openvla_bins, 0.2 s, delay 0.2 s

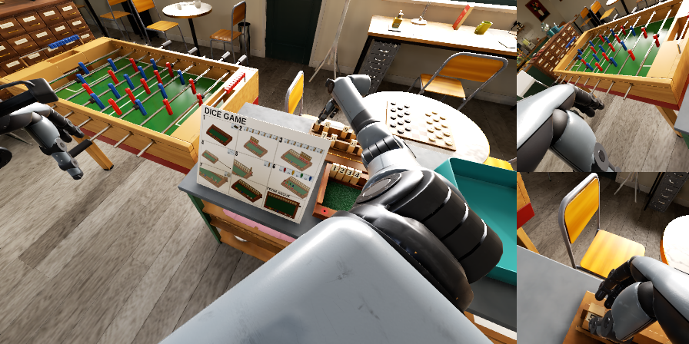R 295 -250 867, -43 62 66, 40 -52 75, 23, tips 17 28 124, 25 68 124, 6 67 125, -13 41 66. L -363 -39 362, 0 59 81, 56 67 -49, 96, tips 17 13 122, 29 -106 123, 6 -107 125, -18 -107 121. Base. Head -34 54. Camera 624, 0 -59 -81

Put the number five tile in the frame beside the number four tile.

128 128 128 128 128 128 24 128 128 128 128 126 128 128 125 128 128 128 128 128 128 128 128 128 128 255 128 128 128 128 128 128 128 128 128 128 128 128 128 128 128 128 128
